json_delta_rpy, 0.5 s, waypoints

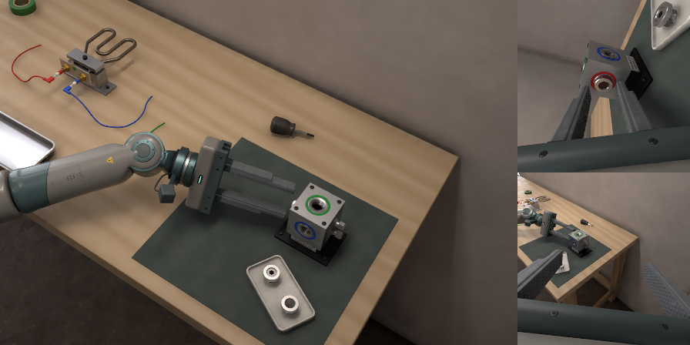R 439 -563 334, 73 54 -43, 57 -82 -7, 128. L 696 -162 67, 27 -95 -16, -44 3 -90, 43. Camera 125 -377 906, 56 26 -78, 48 -87 5

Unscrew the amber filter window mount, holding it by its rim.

{"right": {"position": {"x": -0.1, "y": 0.3, "z": 0.2}, "rotation": {"roll": -0.1, "pitch": -0.1, "yaw": 0.0}}, "left": {"position": {"x": -0.1, "y": -8.3, "z": -1.2}, "rotation": {"roll": 0.0, "pitch": -0.1, "yaw": 0.1}}}
